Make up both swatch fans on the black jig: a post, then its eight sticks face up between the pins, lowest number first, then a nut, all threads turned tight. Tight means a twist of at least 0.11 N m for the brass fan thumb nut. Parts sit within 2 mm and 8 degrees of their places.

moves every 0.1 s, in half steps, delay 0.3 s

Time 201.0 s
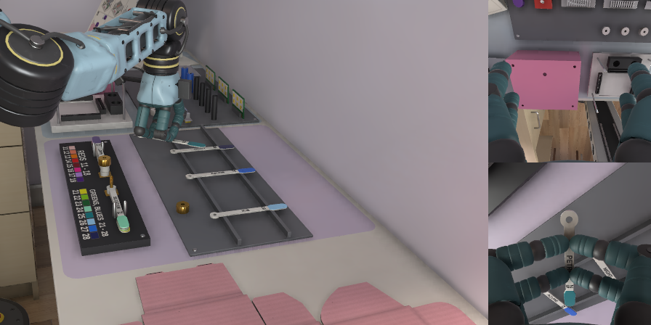C525 R471598464501600501538499593000t519492609i519508609m481508609r481492609e438548390 L438547573500600500539500408111t519566631i519434631m481434631r481566631e364503592

R464502377499578502500
R474504411499558502500
R484504446499534502500
R491502473499518502500
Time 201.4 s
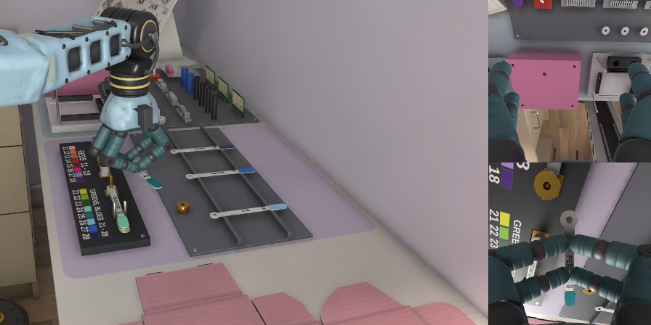C525 R464598437501600501583499555000t519492609i519508609m481508609r481492609e426536368 L437547572500600500539500408111t519566631i519434631m481434631r481566631e364503592

hold
hold
R498498499
hold
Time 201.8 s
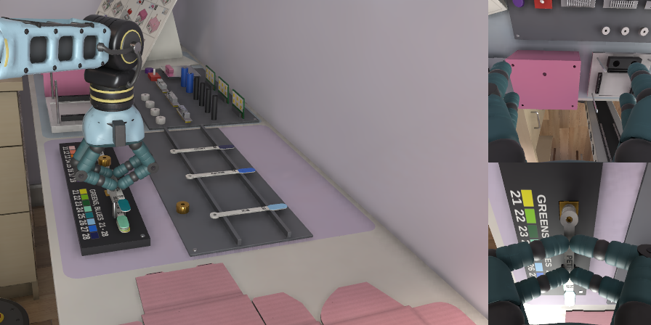C525 R462599428500600500593500538000t519492609i519508609m481508609r481492609e422530364 L438547572499600500539500408111t519566631i519434631m481434631r481566631e364503592

hold
R500502500
R500506500500498500500
R498510499
R498512499
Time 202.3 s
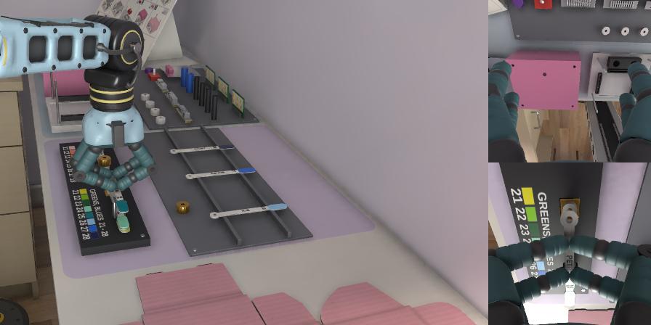C525 R462599428500600500593500537000t519492609i519508609m481508609r481492609e422530364 L438547572500600500539500408111t519566631i519434631m481434631r481566631e364503592

R498516499
R497520500
R497522500
R497520500t500502499i500497498m500497498r500503498
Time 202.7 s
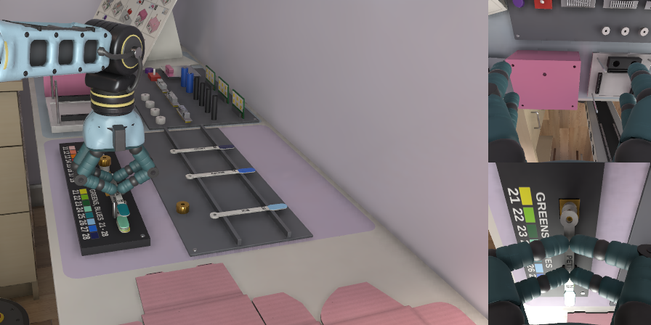C525 R462601428500600500592500538000t519492609i519508609m481508609r481492609e422531364 L438547572500600500539500408111t519566631i519434631m481434631r481566631e364503592

R500516500t500501499i500499499m500499499r500501499
Rt500499500i500501501m500502501r500498501
Rt500497500i500504500m500505501r500495501
Rt500496500
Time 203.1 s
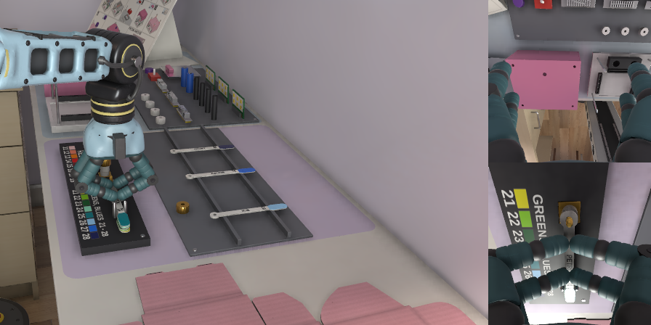C525 R462604428500600500592500538000t519492609i519508609m481507608r481493608e423532365 L438547572500600500539500408111t519566631i519434631m481434631r481566631e364503592

hold
Rt500499500
Rm500501500
hold
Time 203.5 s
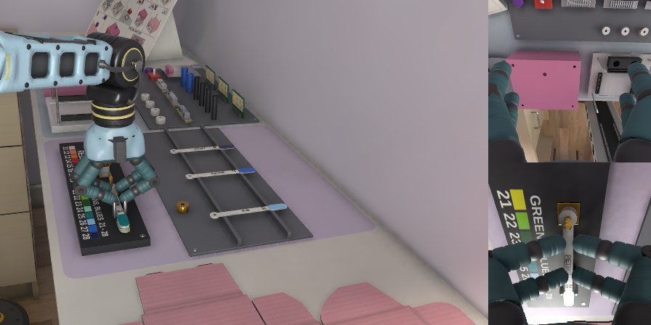C525 R462605428500600500592500538007t519489609i519511609m481511609r481489608e423532365 L438548572500600500539500408111t519566631i519434631m481434631r481566631e364503592

R497496500
R503484500500494500500
R514470498500486500500
R537460499500464500500
R561460497500440500500
R589470497500412500500
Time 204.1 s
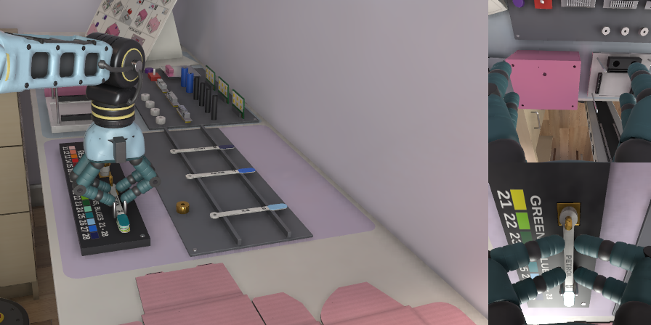C525 R462604428500600500592500539007t519488609i519512609m481512609r481488609e423532365 L438547572500600500539500408111t519566631i519434631m481434631r481566631e364503592

R611482496500392500500e546534549
R625492494500376500500e553534559
R632496495498368499500
R632498495500368497500
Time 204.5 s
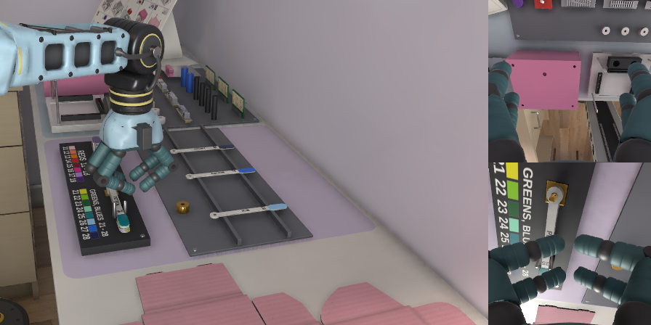C525 R473598428500600500574500567007t519488609i519512609m481512609r481488609e427535369 L438547572500600500539500408111t519566631i519434631m481434631r481566631e364503592

R626502495500374497500
R608514496500390497500
R589526497500410497500
R561534497498438496500
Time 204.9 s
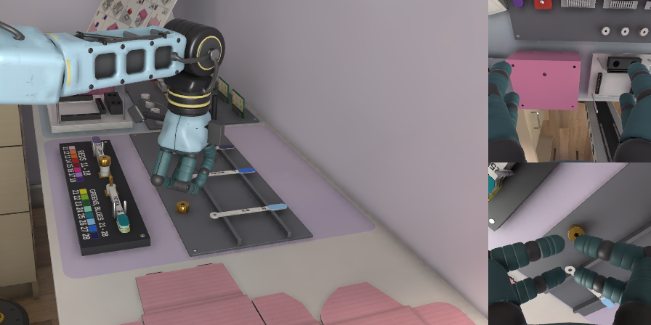C525 R493598427499600501514500599007t519488609i519512609m481512609r481488609e436539380 L438547572500600500539500408111t519566631i519434631m481434631r481566631e364503592

R535534497498462496500
R514526498
hold
hold
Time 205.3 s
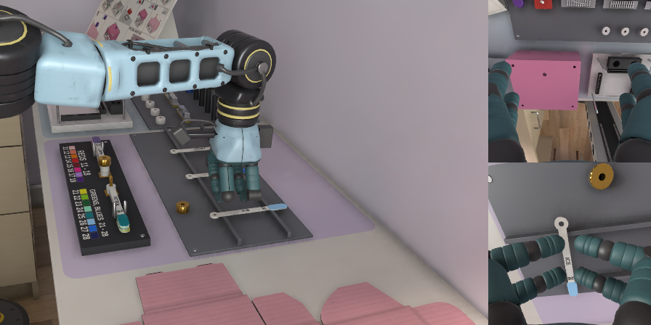C525 R507602427499600501468499595007t519488609i519512609m481512609r481488609e441541389 L438548572500600500539500408111t519566631i519434631m481434631r481566631e364502592

hold
hold
hold
R498506499
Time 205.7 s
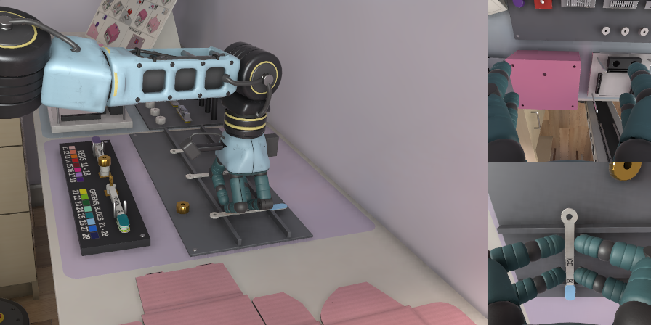C525 R508605427500600500463500593007t519488609i519512609m481512609r481488609e441542390 L438547572500600500539500408111t519566631i519434631m481434631r481566631e364502592

R498510499
R498514499
R497512500t500504500i500495500m500495500r500505500
R497508500
Rt500505500m500495500r500505500
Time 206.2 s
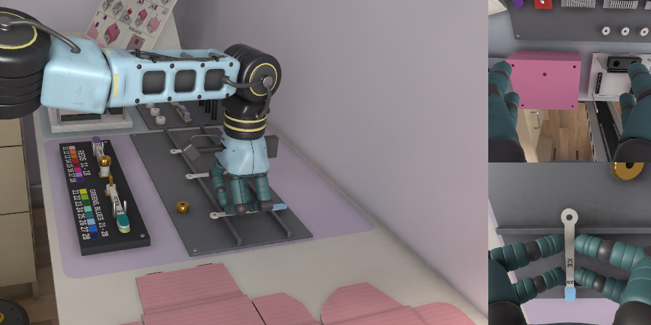C525 R509606427500600500463500593007t519488609i519512609m481512609r481488609e441542390 L438547572500600500539500408111t519566631i519434631m481434631r481566631e364503592

Rt500501500m500501500r500499500
Ri500498499m500498499r500502499
Rt500502498i500496497m500495497r500504497
Rm500495497r500505497
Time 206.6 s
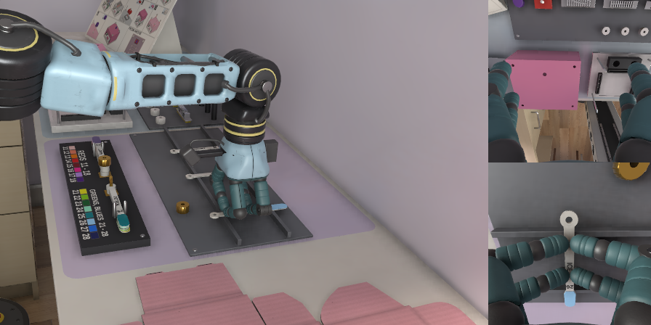C525 R509607427501600500463500593000t519492609i519508609m481508609r481492609e441542391 L437547572500600500539500408111t519566631i519434631m481434631r481566631e364502592

hold
R496498499500502500500
R487488500500512500500
R472474500500526500500
R445458502500552500500
R418448501500578500500
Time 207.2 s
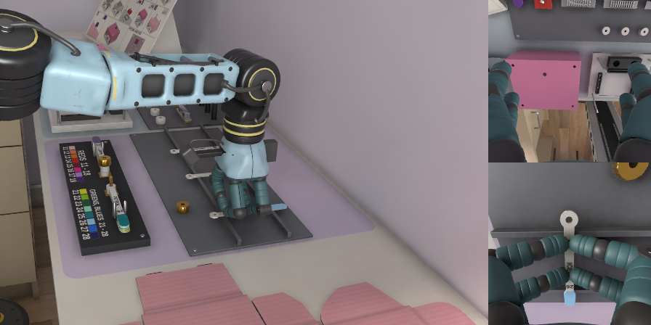C525 R508606427500600500464500593000t519492609i519508609m481508609r481492609e441542390 L438548573500600500539500408111t519566631i519434631m481434631r481566631e364503592

R391454503502604501500
R372468504502622501500e448472421
R358482505502632501500
R354492507502636501500
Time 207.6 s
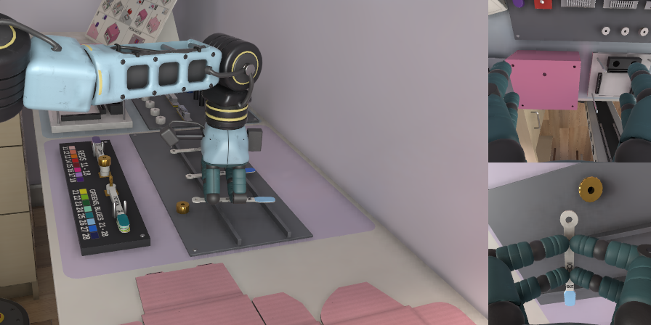C525 R498600427501600500499500600000t519492609i519508609m481508609r481492609e436541381 L438547572499600500539500408111t519566631i519434631m481434631r481566631e364503592

R360498506502632504500
R373500506502620504500
R398504503502596504500
R423506503500572503500
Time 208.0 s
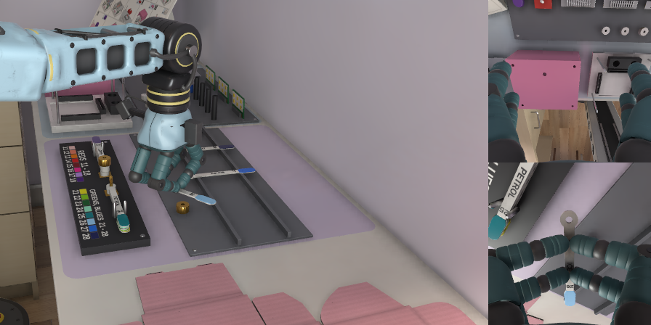C525 R477598428502600500564499577000t519492609i519508609m481508609r481492609e427535369 L438547572499600500539500408111t519566631i519434631m481434631r481566631e364503592

R452504503502544501500
hold
hold
R496500499
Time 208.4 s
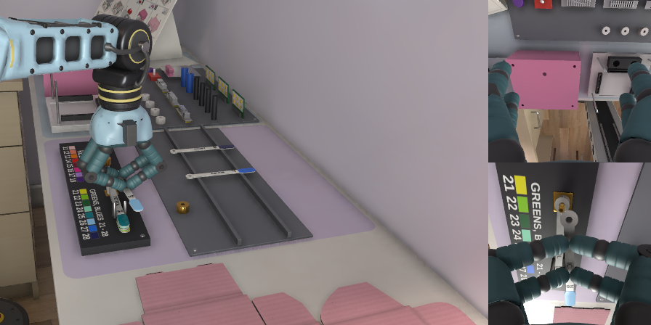C525 R463599428501600500591500541000t519492609i519508609m481508609r481492609e423530364 L438547572500600500539500408111t519566631i519434631m481434631r481566631e364503592

hold
hold
R498502499
R498506499
R498510499
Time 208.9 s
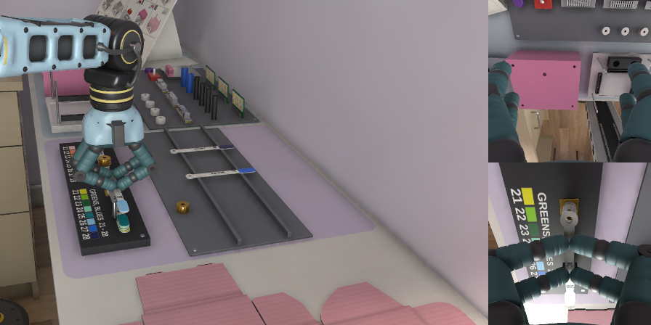C525 R462599428500600500593500538000t519492609i519508609m481508609r481492609e423529364 L438547572500600500539500408111t519566631i519434631m481434631r481566631e364503592

R498512499
R497516500
R497518500
R497518500
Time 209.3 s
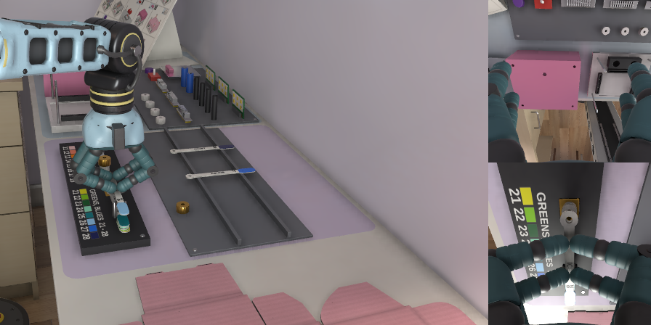C525 R462601428500600500593500538000t519492609i519508609m481508609r481492609e423530364 L438547572500600500539500408111t519566631i519434631m481434631r481566631e364503592

R498516499i500497498m500497498r500503498
R498512499t500501499i500499499m500499499r500501499
R498508499t500499500i500501500m500501500r500499500
Rt500497500i500504500m500504500r500496500
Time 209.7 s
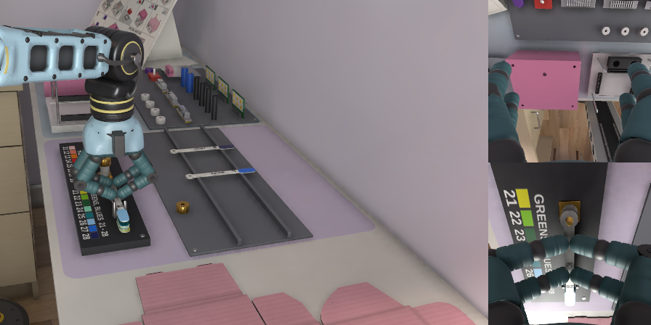C525 R462603428500600500593500538000t519492609i519508608m481508609r481492609e423531364 L438547572500600500539500408111t519566631i519434631m481434631r481566631e364503592

Rt500496500
R497500500
hold
hold
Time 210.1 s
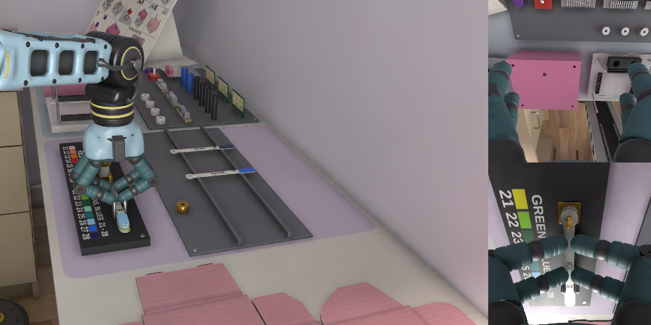C525 R462604428500600500593500538005t519490609i519510608m481510609r481489609e423532364 L438547572500600500539500408111t519566631i519434631m481434631r481566631e364503592

Rt500500501i500500501
R500496503500498500500
R510482510500486500500
R525468523500466500500
R549462541500436500500
R573464560500406500500
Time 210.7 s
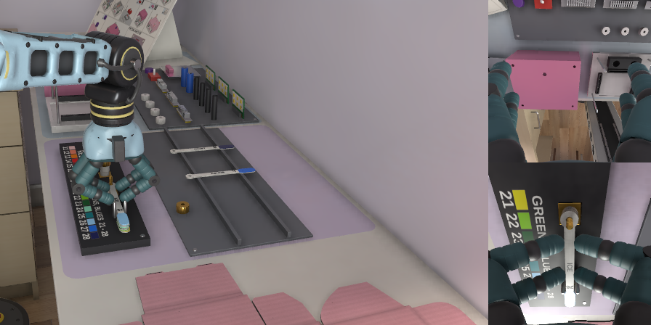C525 R462604428500600500592500539008t519488609i519512609m481512609r481488609e423532365 L438547572500600500539500408111t519566631i519434631m481434631r481566631e364503592

R593476576500380500500
R607486587500362500500
R611494592500354500500
R608500593500354497500
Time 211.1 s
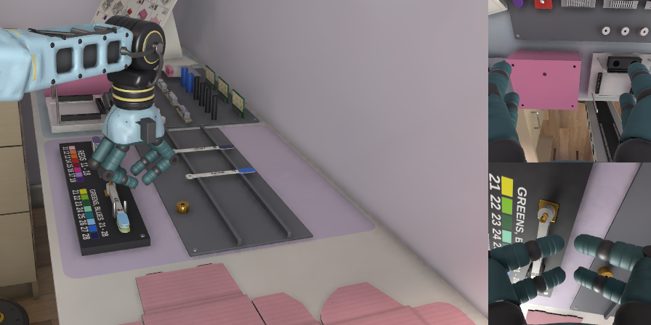C525 R472599436499600500567500574008t519488609i519512609m481512609r481488609e429539373 L438547572500600500539500408111t519566631i519434631m481434631r481566631e364503592

R595512583500370497500
R581524569500390497500
R554534548500424497500
R532534528500454497500
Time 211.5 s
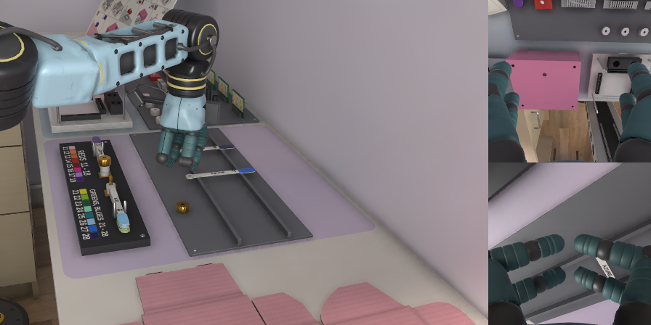C525 R489599451498600500497500600008t519488609i519512609m481512609r481488609e441545391 L438548573500600500539500408111t519566631i519434631m481434631r481566631e364503592

R514526511
hold
hold
hold
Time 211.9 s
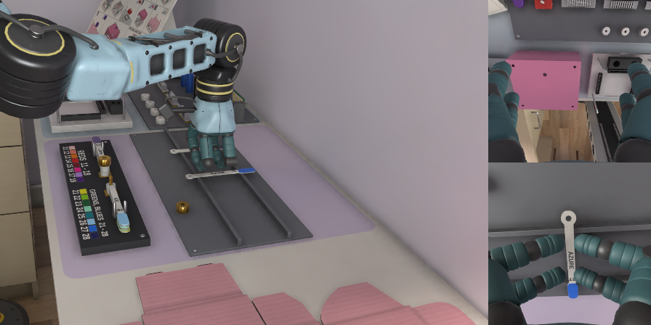C525 R496604457499600500464500593008t519488609i519512609m481512609r481488609e444546401 L438548573500600500539500408111t519566631i519434631m481434631r481566631e364503592

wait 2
R498504499
R498510499501498498500
R500514500
R499512502t500505500i500495500m500495500r500505500
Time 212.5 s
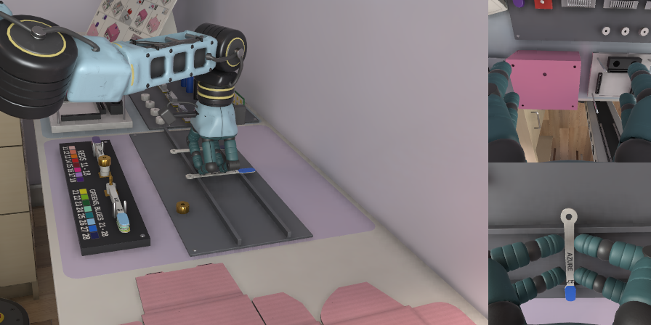C525 R496605457499600500463500593008t519488609i519512609m481512609r481488609e444546401 L438547573500600500539500408111t519566631i519434631m481434631r481566631e364503592

R497508500
Rt500505500i500495500m500495500r500505500
Rt500501500i500499500m500495500r500505500
Rt500502498i500497498m500498498r500502498
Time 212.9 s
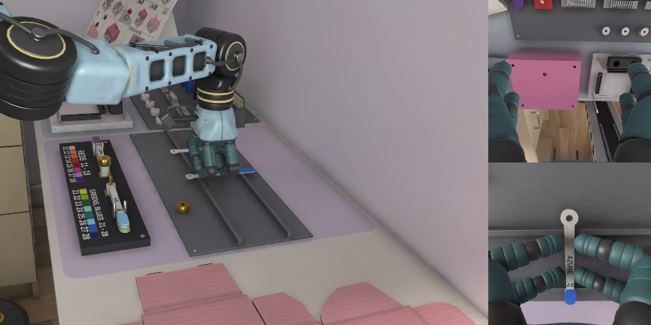C525 R497607457500600500463500593003t519490610i519510609m481510609r481490609e444547401 L438547573500600500539500408111t519566631i519434631m481434631r481566631e364503592

Rt500503497i500495496m500496496r500504496
Rm500495496r500505496
hold
R497500498500502500500
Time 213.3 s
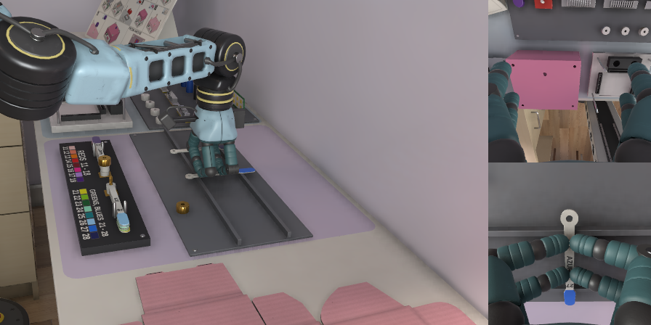C525 R496607457500600500463500593000t519492609i519508609m481508609r481492609e444547401 L437548573500600500539500408111t519566631i519434631m481434631r481566631e364503592

R489488491500512500500
R478476483500526500500e495490473
R459458465500552500500
R438448449500578500500
R418456433500604500500
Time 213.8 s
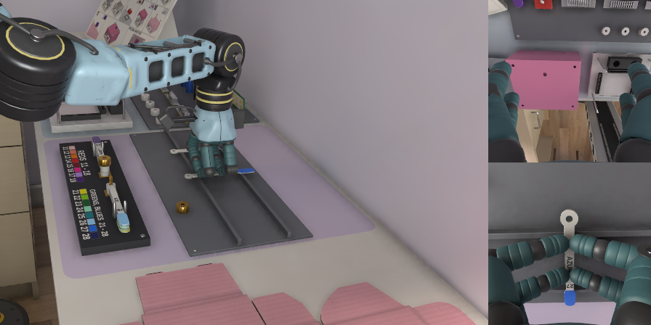C525 R495605456500600500468500595000t519492609i519508609m481508609r481492609e443546400 L438548573499600500539500408111t519566631i519434631m481434631r481566631e364503592

R402470420500622500500
R395484414500634503500
R390492413500638503500
R395498417500632503500
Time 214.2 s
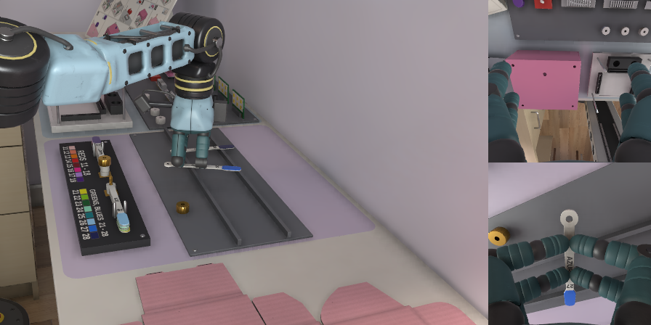C525 R485599447501600500515500599000t519492609i519508609m481508609r481492609e438544386 L438547573500600500539500408111t519566631i519434631m481434631r481566631e364503592

R404500424500620503500
R422502441500596503500
R442504457500570503500
R464504474499542502500
